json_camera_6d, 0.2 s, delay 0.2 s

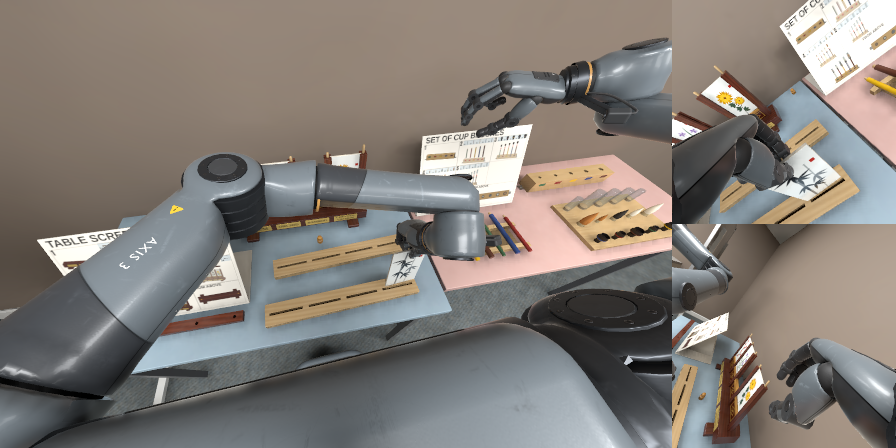R 299 -214 480, -47 38 80, -83 -51 -25, 31, tips 17 23 124, 26 70 124, 6 70 124, -13 40 67. L 193 71 573, 3 66 75, 22 73 -65, 0, tips 16 -41 123, 24 -56 124, 6 -56 124, -13 -42 57. Base. Head -12 55. Camera 723, 0 -57 -82
{"right": {"position": [0.299, -0.214, 0.480], "rotation": [-0.308, 0.775, -0.552, -0.827, -0.505, -0.247], "gripper": 0.031, "thumb": [0.017, 0.023, 0.124], "index": [0.026, 0.070, 0.124], "middle": [0.006, 0.070, 0.124], "ring": [-0.013, 0.040, 0.067]}, "left": {"position": [0.193, 0.071, 0.573], "rotation": [0.976, -0.179, 0.126, 0.218, 0.725, -0.653], "gripper": 0.000, "thumb": [0.016, -0.041, 0.123], "index": [0.024, -0.056, 0.124], "middle": [0.006, -0.056, 0.124], "ring": [-0.013, -0.042, 0.057]}, "base": [0.000, 0.000, 0.000], "head": [-0.208, 0.960]}

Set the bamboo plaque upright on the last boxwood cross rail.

{"right": {"position": [0.299, -0.214, 0.480], "rotation": [-0.309, 0.776, -0.551, -0.827, -0.505, -0.248], "gripper": 0.031, "thumb": [0.017, 0.023, 0.124], "index": [0.026, 0.071, 0.124], "middle": [0.006, 0.070, 0.124], "ring": [-0.013, 0.040, 0.067]}, "left": {"position": [0.178, 0.050, 0.568], "rotation": [0.976, -0.179, 0.125, 0.217, 0.725, -0.653], "gripper": 0.000, "thumb": [0.022, -0.074, 0.106], "index": [0.023, -0.040, 0.117], "middle": [0.006, -0.039, 0.115], "ring": [-0.013, -0.042, 0.057]}, "base": [0.000, 0.000, 0.000], "head": [-0.209, 0.960]}
